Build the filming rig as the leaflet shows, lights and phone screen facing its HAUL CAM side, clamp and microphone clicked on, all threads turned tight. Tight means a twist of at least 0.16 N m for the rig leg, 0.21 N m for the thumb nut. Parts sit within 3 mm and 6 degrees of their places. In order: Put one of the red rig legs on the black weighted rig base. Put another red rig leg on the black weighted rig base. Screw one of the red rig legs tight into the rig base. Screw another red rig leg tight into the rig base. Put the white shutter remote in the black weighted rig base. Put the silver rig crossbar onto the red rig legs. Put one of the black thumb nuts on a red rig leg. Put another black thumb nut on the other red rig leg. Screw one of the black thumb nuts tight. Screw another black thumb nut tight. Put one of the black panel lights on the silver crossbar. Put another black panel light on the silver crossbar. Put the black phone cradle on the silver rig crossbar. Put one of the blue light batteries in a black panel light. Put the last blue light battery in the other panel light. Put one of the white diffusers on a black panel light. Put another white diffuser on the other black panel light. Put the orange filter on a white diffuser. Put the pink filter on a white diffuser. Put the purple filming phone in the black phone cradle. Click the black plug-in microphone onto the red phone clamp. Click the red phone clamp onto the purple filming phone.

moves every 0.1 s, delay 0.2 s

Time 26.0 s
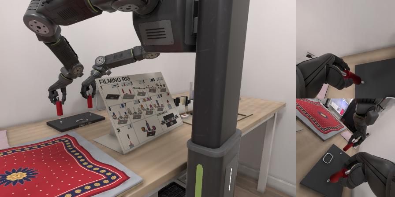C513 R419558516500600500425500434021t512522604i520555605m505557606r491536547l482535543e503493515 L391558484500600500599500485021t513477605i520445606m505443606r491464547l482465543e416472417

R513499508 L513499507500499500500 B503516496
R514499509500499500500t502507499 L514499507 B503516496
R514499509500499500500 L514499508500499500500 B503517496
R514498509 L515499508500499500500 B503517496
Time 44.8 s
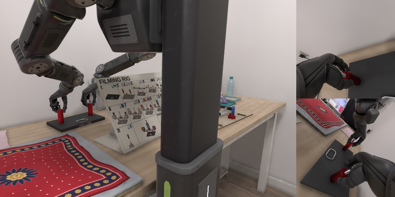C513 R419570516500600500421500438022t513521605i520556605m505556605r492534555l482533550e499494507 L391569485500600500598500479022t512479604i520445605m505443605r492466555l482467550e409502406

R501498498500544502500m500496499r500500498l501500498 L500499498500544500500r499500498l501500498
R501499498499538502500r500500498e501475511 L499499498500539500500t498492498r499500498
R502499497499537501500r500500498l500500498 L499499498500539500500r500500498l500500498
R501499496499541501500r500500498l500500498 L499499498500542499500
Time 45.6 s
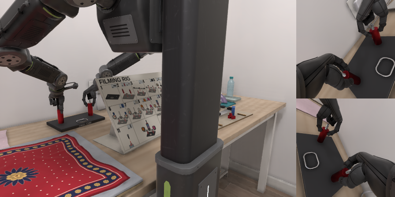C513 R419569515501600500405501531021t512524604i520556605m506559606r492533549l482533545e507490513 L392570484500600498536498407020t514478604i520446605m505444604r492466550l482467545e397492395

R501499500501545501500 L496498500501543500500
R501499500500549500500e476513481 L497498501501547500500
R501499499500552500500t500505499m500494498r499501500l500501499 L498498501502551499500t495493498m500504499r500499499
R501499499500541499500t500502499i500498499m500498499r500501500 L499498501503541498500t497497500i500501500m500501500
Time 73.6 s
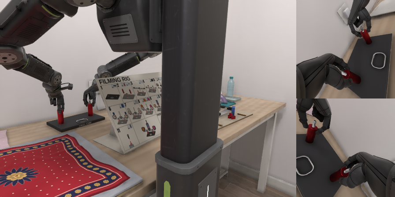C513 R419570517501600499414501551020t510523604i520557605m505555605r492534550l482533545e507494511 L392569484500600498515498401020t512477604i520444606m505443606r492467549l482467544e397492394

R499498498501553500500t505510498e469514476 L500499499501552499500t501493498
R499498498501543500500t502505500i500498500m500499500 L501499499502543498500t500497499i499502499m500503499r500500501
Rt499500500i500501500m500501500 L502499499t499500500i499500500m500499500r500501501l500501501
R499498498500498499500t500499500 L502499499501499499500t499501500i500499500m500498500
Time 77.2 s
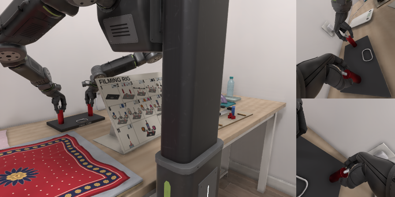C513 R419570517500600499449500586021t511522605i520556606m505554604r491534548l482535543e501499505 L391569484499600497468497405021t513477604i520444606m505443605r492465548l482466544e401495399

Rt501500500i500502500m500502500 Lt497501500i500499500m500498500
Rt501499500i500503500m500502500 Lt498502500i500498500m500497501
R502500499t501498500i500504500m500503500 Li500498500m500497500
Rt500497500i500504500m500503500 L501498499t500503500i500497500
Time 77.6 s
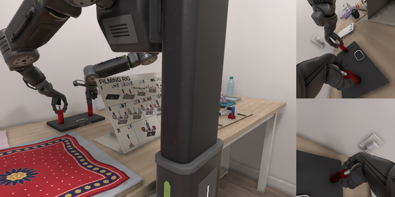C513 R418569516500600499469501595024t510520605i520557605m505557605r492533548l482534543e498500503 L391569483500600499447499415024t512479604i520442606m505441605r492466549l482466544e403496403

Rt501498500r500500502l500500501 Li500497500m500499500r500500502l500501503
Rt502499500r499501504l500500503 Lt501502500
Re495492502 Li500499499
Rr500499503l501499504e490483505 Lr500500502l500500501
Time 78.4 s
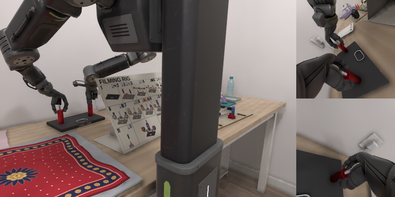C513 R418570516500600499469501595031t512517605i520562605m505561605r492533553l482533548e494493505 L391569484500600499447499415031t512482604i520439605m505438605r492466552l482467547e403496403

R501498500t501500500e483475500 Ll500500501
Re490484499 Lr500500502l500500501
Ll501500501
Ll501500501
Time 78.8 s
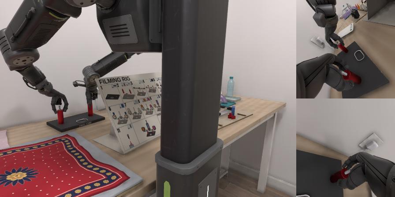C513 R418570516500600499469500595031t513517605i520562605m505561606r492534555l482533550e489485506 L391569484500600499447499415031t512482604i520438605m505438605r492466554l482467549e403496402

hold
hold
Re502505499
Re510517499
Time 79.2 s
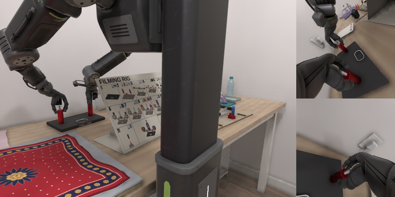C513 R418570516500600499469501595031t513517605i520562605m505561606r492534555l482533550e489484506 L391569484500600499447499415031t512482604i520438605m505438605r492466556l482467550e403496402

Re516529497
Re519537494
Re519540490
R502500500e518541486
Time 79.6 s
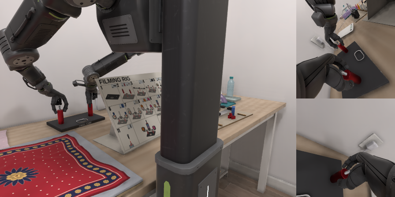C513 R418569516500600499469501595031t513517605i520562605m505561606r492534555l482533550e493491505 L391569484500600499447499415031t512482604i520438605m505438605r492466556l482467550e403496402

Re516540482
Re514539478
Re511537474
Re508536471
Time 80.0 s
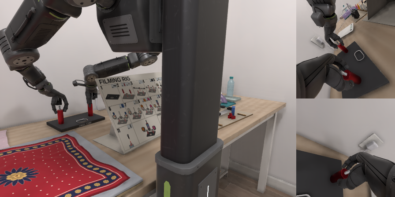C513 R418569516500600499469501595031t513517605i520562605m505561606r492534555l482533550e499504500 L391569484500600499447499415031t512482604i520438605m505438605r492466556l482467550e403496402

Re506534467
R502503498501491500500e510529475 L501500499500491500500
R501498502500500500500 L501499500500500500500
hold
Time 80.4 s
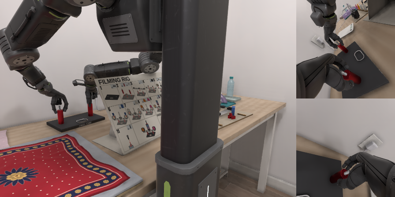C513 R418569516500600499469501595031t513517605i520562605m505561606r492534555l482533550e501510496 L391569483500600499448499414031t512482604i520438605m505438605r492466556l482467550e403496402

hold
hold
hold
R501500500e498496502
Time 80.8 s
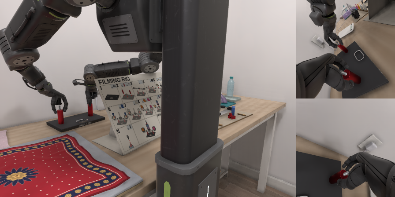C513 R418568517500600499469501595031t513517605i520562605m505561606r492534555l482533550e501509496 L391569483500600499447500415031t512482604i520438605m505438605r492466556l482467550e403496403

Re497493505
Re496490507
hold
hold
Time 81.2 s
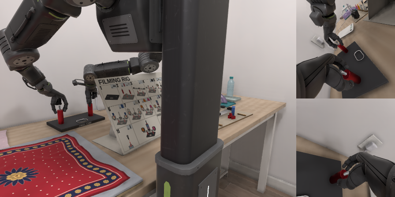C513 R418569517500600499469501595031t513517605i520562605m505561606r492534555l482533550e500508498 L391569484500600499447499415031t512482604i520438605m505438605r492466556l482467550e403496403

hold
hold
R501499500
R501499499e497496502
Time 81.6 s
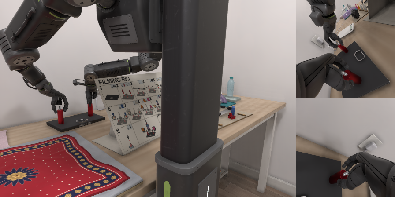C513 R418568517500600499469501595032t513517605i520562605m505561606r492534555l482533550e500507498 L391569484500600499447499415031t512482604i520438605m505438605r492466556l482467550e403496403

Re495489506
R501499499e492483510
Re491479511
Re491482509
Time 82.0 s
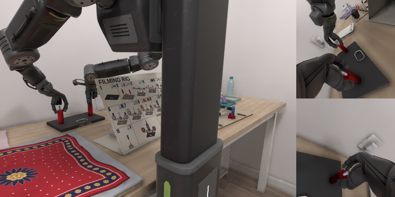C513 R418568517500600499469501595032t513517605i520562605m505561606r492534555l482533550e499504500 L391569484500600499447499415031t512482604i520438605m505438605r492466556l482467550e403496403

hold
hold
hold
hold
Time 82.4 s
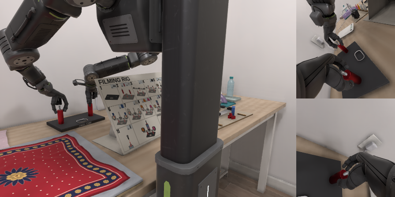C513 R418568517500600499469501595032t513517605i520562605m505561606r492534555l482533550e498500503 L391569484500600499447499415031t512482604i520438605m505438605r492466556l482467550e403496403

hold
Re494490503
Re489481506
Re486474507
Re484472506
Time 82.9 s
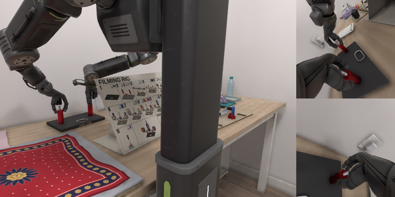C513 R418568517500600499469501595032t513517605i520562605m505561606r492534555l482533550e497497504 L391569484500600499447499415031t512482604i520438605m505438605r492466556l482467550e403496403

Re484473504
hold
hold
hold
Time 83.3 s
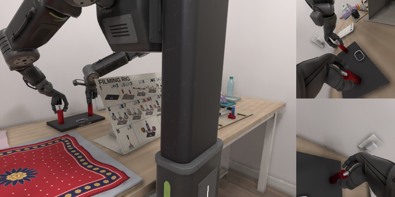C513 R418568517500600499469501595032t513517605i520562605m505561606r492534555l482533550e492489506 L391569484500600499447499415031t512482604i520438605m505438605r492466556l482467550e403496403

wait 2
R502501499
R503503498501500500500
R503503498
hold
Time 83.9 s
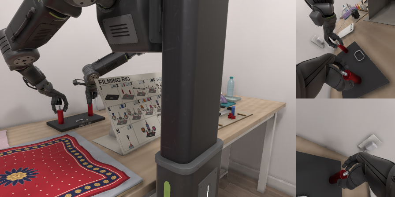C513 R418569517500600499469501595032t513517605i520562605m505561606r492534555l482533550e492488506 L391569484500600499447499415031t512482604i520438605m505438605r492466556l482467550e403496403

R502500499
hold
hold
hold
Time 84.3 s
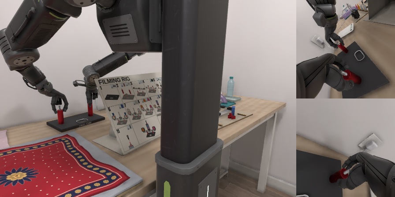C513 R419569516500600500469500595032t513517605i520562605m505561606r492534555l482533550e492489506 L391569484500600499447499415031t512482604i520438605m505438605r492466556l482467550e403496403

hold
Re504512497
Re509520495
R501500499e512527493
Re511526492
hold
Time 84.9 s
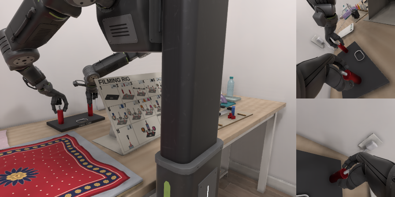C513 R419569516500600500469500595031t513517605i520562605m505561606r492534555l482533550e495493505 L391569484500600499447499415031t512482604i520438605m505438605r492466556l482467550e403496403

hold
R501499500
hold
hold
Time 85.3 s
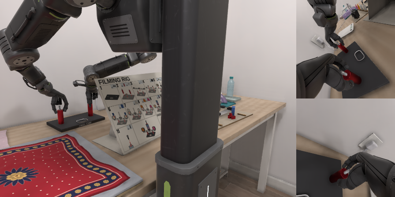C513 R419569516500600500469500595032t513517605i520562605m505561606r492534555l482533550e497498504 L391569484500600499447499415031t512482604i520438605m505438605r492466556l482467550e403496403

R501499499500482500500 L501499499500482501500
R501499499500464500500 L501499499499463501500
R502499500500451500500 L501499498500451501500
R502499499500449501500 L504499498501449500500e487491480
R502499500499450501500 L505499499502451499500e496504484
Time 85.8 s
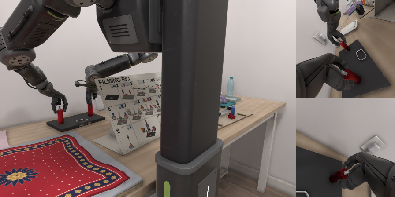C513 R419570516501600500449501586031t513517605i520562605m505561606r492534555l482533550e502496508 L391569484499600497468497405031t512482604i520438605m505438605r492466556l482467550e399494397

R501499499499451501500 L504499500502452499500e505517488
R501499499499453501500 L501498500502453500500
R501499499499454501500 L499498500502454501500
R501498500499457501500 L499498500501456502500
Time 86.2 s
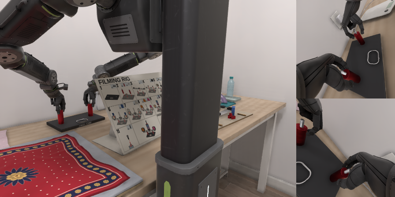C513 R419570516501600500411501545031t513517605i520562605m505561606r492534555l482533550e507490513 L392569483501600498523498403031t512482604i520438605m505438605r492466556l482467550e398497392

R500497502500461501500 L499499499500459502500
R498496503501465502500 L500499499500462501500
R499496501500466502500 L500499499500464501500
R500497500500460501500t500506500i500495500m500494500 L501500499500459501500t500495500i500504500m500505500e519509525
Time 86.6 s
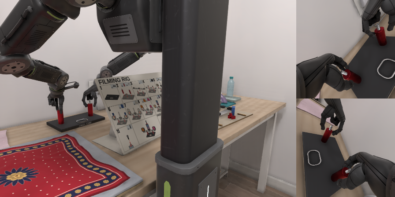C513 R419570517501600500400501493032t513517605i520562605m505561606r492534555l482533550e504485514 L391569484501600499569499428031t512482604i520438605m505438605r492466556l482467550e403503394

R501498499500449500500 L500500499499449501500
R501499497499450501500t500506500i500494500m500494500 L501501498499451501500i500504500m500505500
R500500496498465502500t500501499i500498499m500499499 L501501498499465501500i500504500m500505500
R501500496499494502500t500505499i500496499m500498499r500500499l500500499 L502501497499494500500t501501500i500504500m500501500
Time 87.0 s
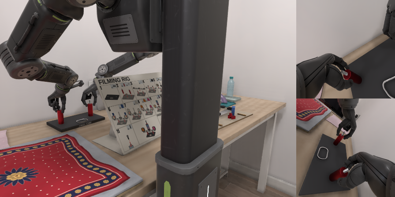C513 R418569517501600501416502446022t513522605i520559606m505556606r492534555l482533550e498493507 L391569484500600500596500470024t512479605i520442605m505443605r492466556l482467550e410506402

R501499498501527500500t500509497i499495498m500497498r500500497l500500498 L502500497499526500500t501498499i499500500m500501499
R501498498501546500500l501500498 L502500497500546500500t501493499i499501500m500503499r500500499e475492470
R501498497500549501500t501509498i499496499m500497499r500500497l501500498 L502500497500549500500t501490498i499504499m500505498r500500497l500500498
R501498497499544502500l501500498 L501499498500545499500
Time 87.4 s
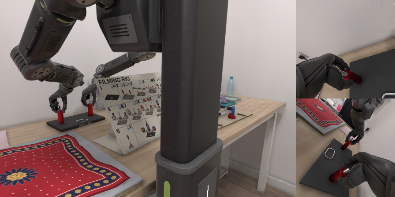C513 R418570517501600500413501450020t512523604i520558605m505555605r492534553l482533549e502493509 L391569484500600499594500467023t513479604i520443605m505443605r492466556l482467550e409506400

R501498497499540502500t502509498r500500498l500500498e503478511 L501500499500540499500t499496499m500504499l500500498
R501499496499539501500r500500498l500500498 L501499500500540499500t497496499i500507498r499500498l500500498
R501499496499541501500 L502499499501542499500t497495499m500504499r499500498
R500498497500544501500t506509498r500500498l500500498 L503499499501544499500t497494498r500500498l501499498
